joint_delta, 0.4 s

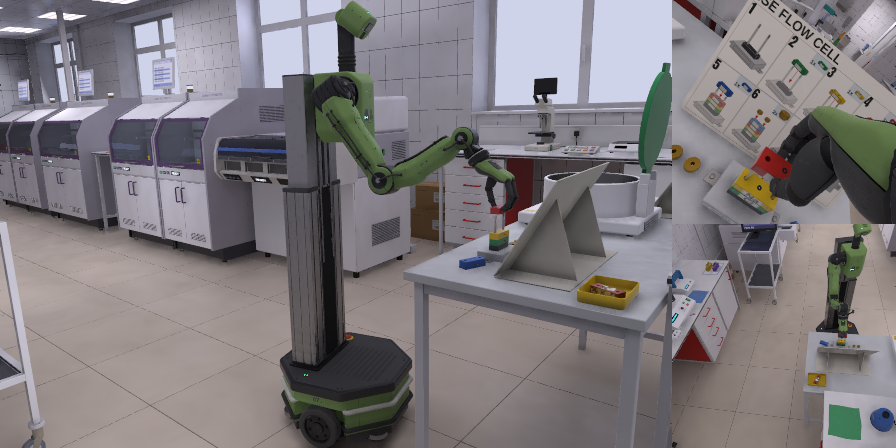R joints 32 6 91 -86 9, 634 -212 151, 1 0 -100, 98 -18 1, 22, tips 15 29 123, 21 66 125, 4 66 124, -12 65 121. Torso joints 745. Base. Camera 924 -1802 456, -45 87 -22, 89 46 -4

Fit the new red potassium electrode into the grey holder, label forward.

R492499489518501485t500524491i500487496m501494498r501495499 B500500500
